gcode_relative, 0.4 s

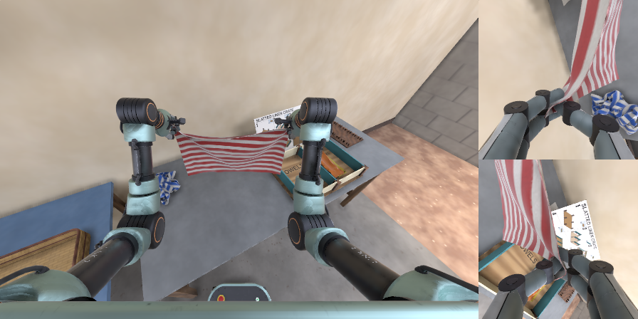R 655 -202 453, 67 0 -75, 75 0 67, 0, tips 0 -3 145, 12 3 148, -12 1 146. L 655 260 454, 67 0 -74, -74 0 -67, 0, tips 0 2 143, 12 -1 146, -12 -1 146. Base. Head 0 48. Camera 131 0 852, 67 0 -74, 0 -100 0

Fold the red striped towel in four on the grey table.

T1 G91 G1 X-0.1 Y1.0 Z-10.5
T2 G91 G1 X0.4 Y0.2 Z-10.7
